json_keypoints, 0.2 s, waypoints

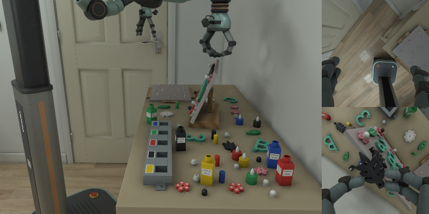R 417 -481 260, 0 0 -100, -9 100 0, 31, tips 0 -26 130, 12 22 130, -12 22 130. L 580 188 286, 0 0 -100, 0 -100 0, 126, tips 0 75 145, 12 -74 147, -12 -74 147. Base. Camera -369 -1150 420, 58 74 -33, 78 -62 0
{"right": {"points": [416.3, -480.6, 380.2, 418.9, -506.6, 260.3, 414.3, -455.6, 260.0], "thumb": [0.0, -26.2, 129.9], "index": [11.5, 22.1, 130.2], "middle": [-11.5, 22.0, 130.3]}, "left": {"points": [580.4, 187.4, 406.3, 580.1, 114.6, 286.1, 580.1, 260.7, 286.4], "thumb": [0.0, 75.2, 145.4], "index": [11.5, -74.1, 146.5], "middle": [-11.5, -74.1, 146.5]}, "base": [0.0, 0.0, 0.000]}

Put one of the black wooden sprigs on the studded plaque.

{"right": {"points": [415.4, -480.2, 380.5, 417.4, -499.0, 260.6, 414.1, -462.7, 260.4], "thumb": [0.0, -22.4, 128.7], "index": [11.5, 18.7, 128.9], "middle": [-11.5, 19.0, 129.4]}, "left": {"points": [579.4, 187.6, 406.4, 579.3, 114.7, 286.4, 579.3, 260.8, 286.5]}, "base": [13.0, 19.7, 0.115]}
